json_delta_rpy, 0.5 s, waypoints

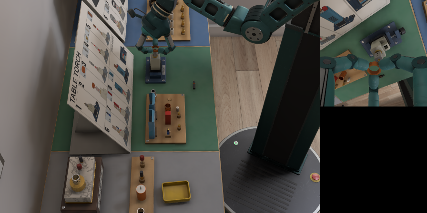R 178 -470 129, 3 -4 -100, -85 52 -4, 21, tips 0 -18 136, 17 10 135, -17 10 135. Base. Camera 1082 65 1209, -52 -30 -80, -48 88 -1

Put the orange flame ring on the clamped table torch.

{"arm": {"position": {"x": -8.6, "y": -9.0, "z": -1.6}, "rotation": {"roll": 0.4, "pitch": 0.3, "yaw": 0.0}, "grip": 0.04, "thumb": {"thumb_x": 0.0, "thumb_y": 1.2, "thumb_z": -0.9}, "index": {"index_x": -2.9, "index_y": -1.2, "index_z": -1.4}, "middle": {"middle_x": 2.9, "middle_y": -1.2, "middle_z": -1.4}}, "base": {"forward": 0.2, "left": 0.0, "turn_left": 0.0}}
